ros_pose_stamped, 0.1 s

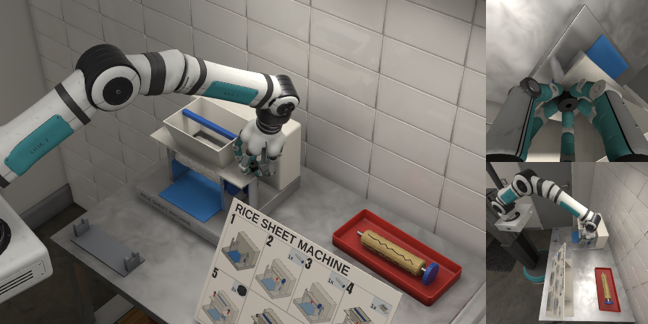R 721 -44 189, -5 32 -95, 9 95 31, 28, tips 0 -23 147, 20 -7 147, 14 16 147, -11 18 146, -19 -5 146. Base. Camera -195 -1190 1438, 47 60 -65, 78 -63 -3
pose: {position: {x: 0.7209, y: -0.0439, z: 0.1893}, orientation: {x: -0.040, y: -0.986, z: -0.160, w: 0.033}}
gripper: {position: 0.0278}
thumb: {thumb_x: 0.0000, thumb_y: -0.0233, thumb_z: 0.1468}
index: {index_x: 0.0197, index_y: -0.0072, index_z: 0.1468}
middle: {middle_x: 0.0143, middle_y: 0.0162, middle_z: 0.1469}
ring: {ring_x: -0.0112, ring_y: 0.0177, ring_z: 0.1461}
little: {little_x: -0.0190, little_y: -0.0054, little_z: 0.1456}
base: {forward: 0.0000, left: 0.0000, turn_left: 0.000}

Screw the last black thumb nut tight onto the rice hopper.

pose: {position: {x: 0.7215, y: -0.0430, z: 0.1890}, orientation: {x: -0.256, y: -0.953, z: -0.144, w: 0.069}}
gripper: {position: 0.0157}
thumb: {thumb_x: 0.0000, thumb_y: -0.0161, thumb_z: 0.1437}
index: {index_x: 0.0112, index_y: -0.0037, index_z: 0.1424}
middle: {middle_x: 0.0053, middle_y: 0.0092, middle_z: 0.1419}
ring: {ring_x: -0.0082, ring_y: 0.0097, ring_z: 0.1421}
little: {little_x: -0.0120, little_y: -0.0054, little_z: 0.1426}
base: {forward: -0.0001, left: -0.0001, turn_left: 0.000}
